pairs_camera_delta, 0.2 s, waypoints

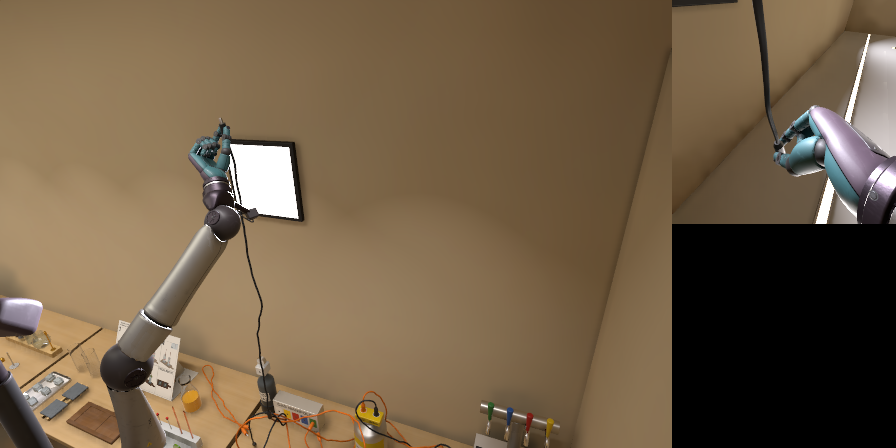R -268 -219 991, 28 -96 6, -79 -20 58, 2, tips 14 35 125, 16 59 126, 7 45 63, -10 44 55, -22 42 50. Base. Camera 2353, -8 -90 -44

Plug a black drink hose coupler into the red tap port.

position x=-17 y=+6 z=-57 rotation rx=+3.7 ry=+2.1 rz=-1.5 grip=-2 thumb thumb_x=+6 thumb_y=+32 thumb_z=-14 index index_x=+5 index_y=-31 index_z=-15 middle middle_x=+0 middle_y=+0 middle_z=+0
